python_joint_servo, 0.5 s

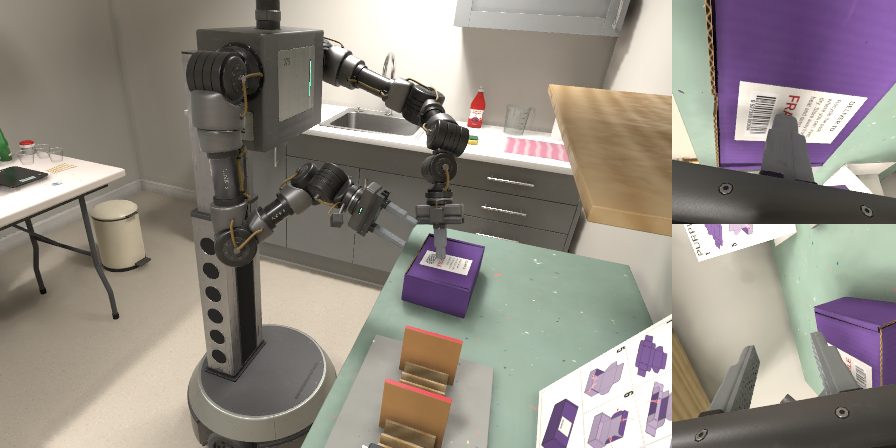R joints 2 7 -37 135 69 -51 -129, 505 -224 1050, 93 -9 -34, -34 3 -94, 50. L joints 75 -2 -90 68 -59 -18 58, 578 -105 952, 22 -35 -91, 97 -3 24, 0. Torso joints 853. Base. Camera 651 -1079 1491, -30 84 -45, 93 36 5
right.servo_j([0.035, 0.125, -0.639, 2.358, 1.196, -0.890, -2.244])
right.gripper.move(0.050)
left.servo_j([1.302, -0.043, -1.571, 1.178, -1.037, -0.311, 1.014])
left.gripper.move(0.000)
torso.move(0.853)
base.move(0.000, 0.000, 0.000)

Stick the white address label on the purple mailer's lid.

right.servo_j([0.035, 0.124, -0.639, 2.357, 1.197, -0.889, -2.246])
left.servo_j([1.310, -0.021, -1.548, 1.277, -1.084, -0.347, 1.085])
